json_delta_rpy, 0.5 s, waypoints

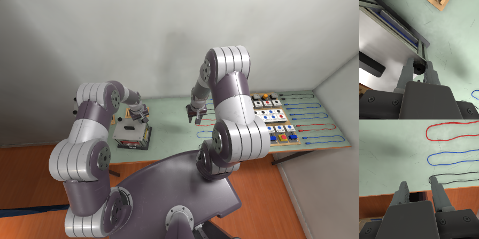R 328 -259 205, 0 1 -100, -25 -97 -1, 44. L 473 17 146, 1 0 -100, 5 -100 0, 23. Base. Camera 3 -27 889, 45 -19 -87, -39 -92 0

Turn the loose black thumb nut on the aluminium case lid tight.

{"right": {"position": {"x": 0.1, "y": 0.0, "z": 0.0}, "rotation": {"roll": -0.1, "pitch": 0.0, "yaw": 0.0}}, "left": {"position": {"x": -0.8, "y": 0.2, "z": -0.9}, "rotation": {"roll": 0.6, "pitch": 0.2, "yaw": -69.2}, "grip": 0.16}, "base": {"forward": 0.0, "left": -0.1, "turn_left": 0.0}}
